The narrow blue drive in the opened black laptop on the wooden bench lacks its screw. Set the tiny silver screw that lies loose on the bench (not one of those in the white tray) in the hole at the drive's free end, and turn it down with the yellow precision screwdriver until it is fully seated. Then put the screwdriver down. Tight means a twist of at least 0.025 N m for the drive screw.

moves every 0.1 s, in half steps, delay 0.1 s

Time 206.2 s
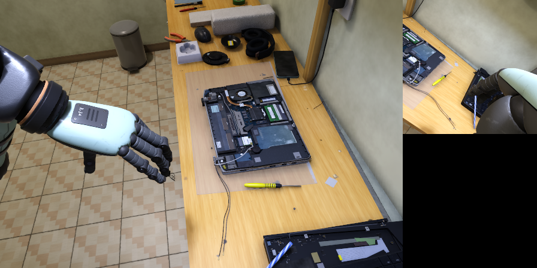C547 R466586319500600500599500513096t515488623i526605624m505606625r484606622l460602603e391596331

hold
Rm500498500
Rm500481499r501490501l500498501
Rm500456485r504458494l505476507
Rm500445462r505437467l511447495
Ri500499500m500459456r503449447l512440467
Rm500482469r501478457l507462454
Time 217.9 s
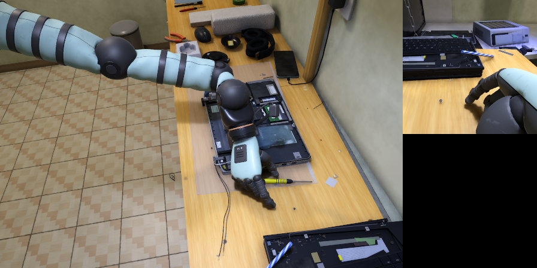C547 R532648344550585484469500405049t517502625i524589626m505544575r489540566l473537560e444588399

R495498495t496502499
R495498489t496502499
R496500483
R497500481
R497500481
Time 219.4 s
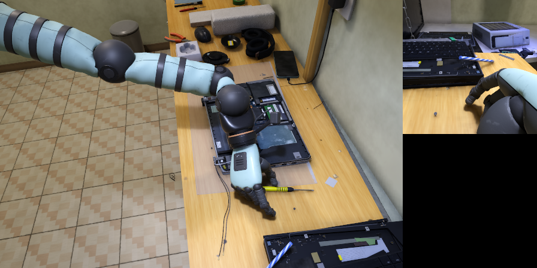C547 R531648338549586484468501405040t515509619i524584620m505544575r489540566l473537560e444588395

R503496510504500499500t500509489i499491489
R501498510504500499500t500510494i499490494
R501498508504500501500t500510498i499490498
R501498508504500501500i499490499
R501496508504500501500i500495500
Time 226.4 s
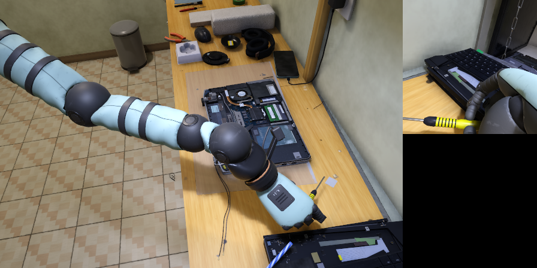C547 R545641324536591521561495421000t515535608i522555610m505544565r488542558l472539552e432598367

R478500485488466500500m500501500l500500501
R475498488488466500500m500500501
R471502490488466500500t501504499i500497499r500499501
R467508489488466502500m500499502l500500501
R463512491486466502500
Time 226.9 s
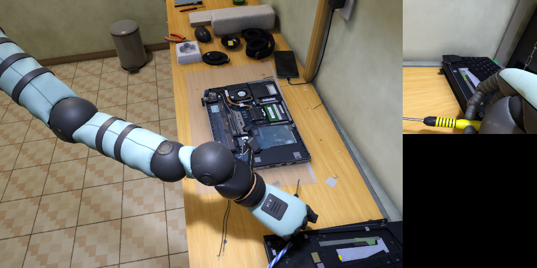C547 R537642321527594519583487445000t515535609i522555610m505544566r488541559l472539553e425601359

R463512493488470500500t502504498i500496498
R476518497494482501500
R492518499t501504498i500497498r500500501
R502514500500498500500t501503498l500499501
R500512500
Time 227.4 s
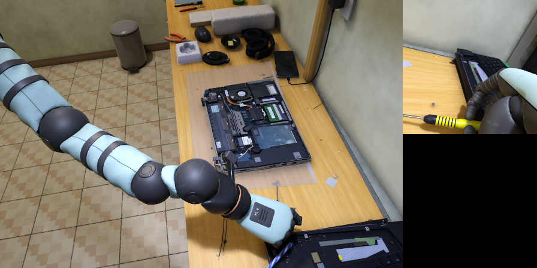C547 R532647320524596517590484459000t516535609i522555610m505544567r488541560l473539554e422603356

R500506500m500500501
hold
R500502500
hold
Ri500498499
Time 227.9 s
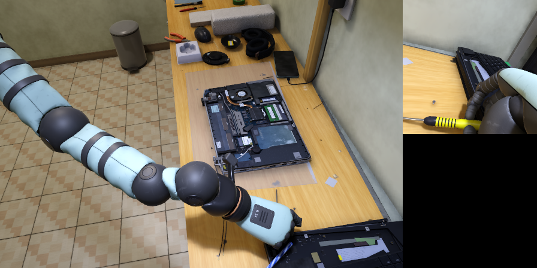C547 R532647320524595517590484459000t516535608i522555610m505544568r488541560l473538555e422603356

Rt500501500i500499500
Rt500499500i500501500
hold
Rt500498500i500501500
Ri500501500
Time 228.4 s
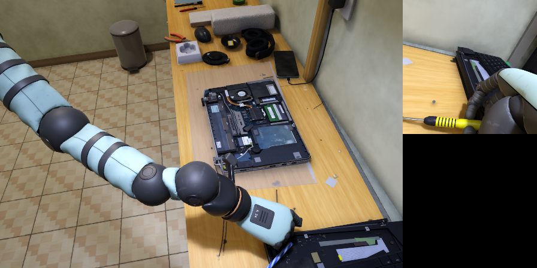C547 R531647320524595517590485459001t516533608i522556610m505544568r488541560l473538555e422603356

Rt500496500i500504500
Rt500494500i501510500m500500502r500499502l500500501
Rt500494501i501510500m500500504r500499504l500499503
Rt500497500i501506500m500500504r500499505l500499504
Ri500501500m500500504
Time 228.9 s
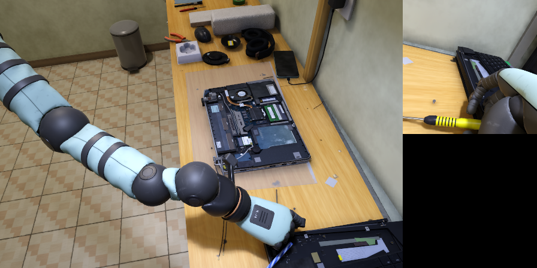C547 R531647320524595517590485459013t516527608i523566610m505544572r489540563l473538557e422603356

Rr500500502l500500502
Rr500500501
Rr500500501
hold
hold
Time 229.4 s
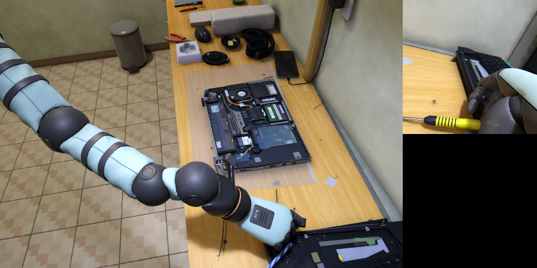C547 R531647320524595517590485459013t516527608i523566610m505544574r489540566l473538559e422603356

R500490500t500497500i501504500
R500478500t500493501i501507500
R500472500498500498500t500491501i501510500
R498474502496498497500t500489503i501511503
R491480507487490492500t500489507i501511508
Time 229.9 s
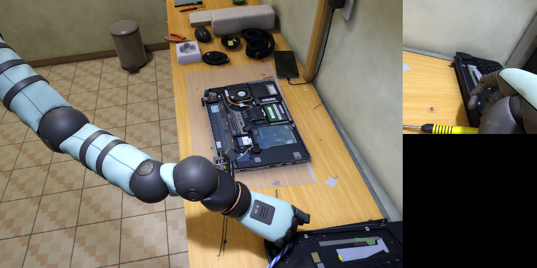C547 R531642320525595516590483460027t516518609i524576610m505544574r489540566l473538559e421604356

R488484510478484485500
R482488514476482484500
R482486514476482484500t500498502
R486486510476482482500
R486488512476482482500
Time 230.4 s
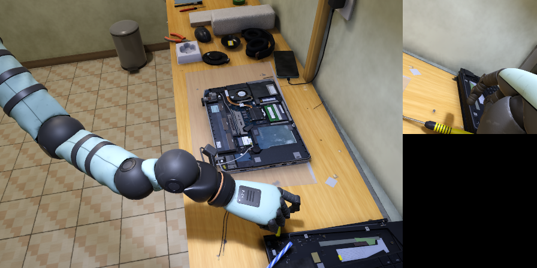C547 R528638322538593500591463481039t515509616i524583618m505544574r489540566l473538559e413614360

R484488512474482482500
R486488510476484484500
R491494507487490490500
hold
R500500498500500500500
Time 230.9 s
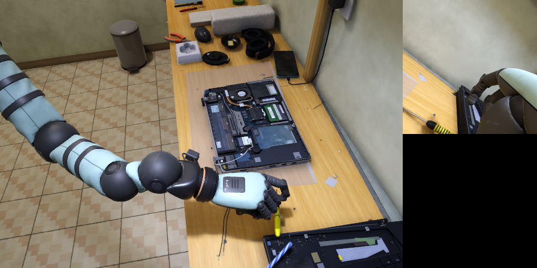C547 R525635324549587490587451498039t515509617i524583618m505544574r489540566l473538559e408619363

R500500500
hold
hold
Rt500498502i500503503m500500505
Rt500492506i501510507m500504522
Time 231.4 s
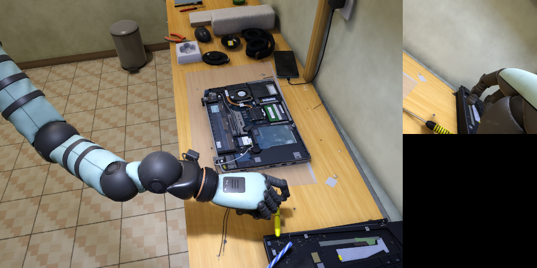C547 R525635324548587490587451498040t515509617i524584618m505543575r489540566l473538559e408619363

Rt500485507i501514507m500527543
Rt500484504i501515504m500552544
Rt500487501i501508501m500555527
Ri501505499m500534507
Ri500503499m500517500
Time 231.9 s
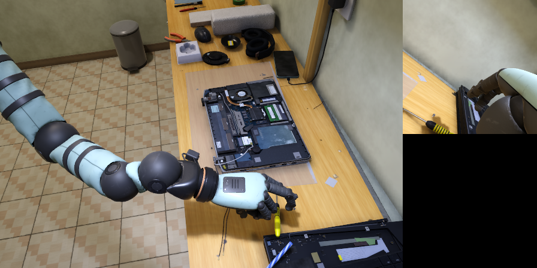C547 R525635324548587490587451498096t515489623i525601626m505599626r489540566l473538559e408619363

hold
hold
hold
R502502498t500506502i500498501m500499500
R504506499t500510501i499494501m500495500
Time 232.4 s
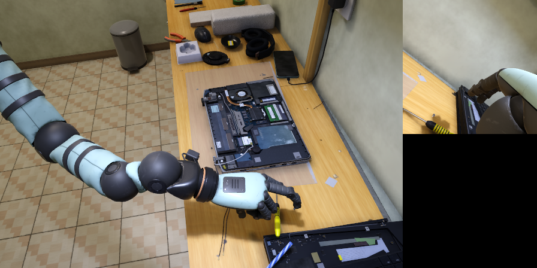C547 R525635324548587490587451498096t515489623i526605624m505606626r489540566l473538559e408619363

R504506499t500512501i499491501m500492500
R504506499t500511500i499490500m500490500
R505506497t500510500i499491500m500489500
R504504499500502500500t500510500i499490500m500489500
R502504498t500511500i499490500m500489500
